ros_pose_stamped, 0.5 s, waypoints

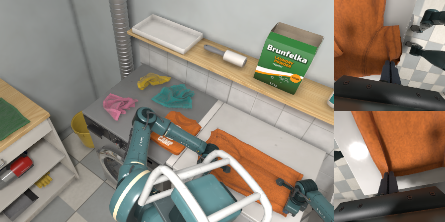R 487 -234 875, -2 0 -100, 100 0 -2, 2. L 401 130 885, 0 0 -100, -100 0 0, 2. Base. Camera -173 -65 1998, 54 39 -75, 60 -80 1
right_pose: {position: {x: 0.4867, y: -0.2339, z: 0.8748}, orientation: {x: -0.708, y: -0.706, z: 0.005, w: 0.005}}
right_gripper: {position: 0.0022}
left_pose: {position: {x: 0.4013, y: 0.1296, z: 0.8855}, orientation: {x: 0.708, y: -0.706, z: -0.002, w: 0.001}}
left_gripper: {position: 0.0022}
base: {forward: 0.0000, left: 0.0000, turn_left: 0.000}

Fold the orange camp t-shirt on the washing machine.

right_pose: {position: {x: 0.4958, y: -0.2338, z: 0.9005}, orientation: {x: -0.708, y: -0.706, z: 0.017, w: 0.016}}
right_gripper: {position: 0.0033}
left_pose: {position: {x: 0.4292, y: 0.1296, z: 0.9373}, orientation: {x: 0.708, y: -0.706, z: -0.006, w: 0.000}}
left_gripper: {position: 0.0030}
base: {forward: 0.0000, left: 0.0002, turn_left: 0.000}
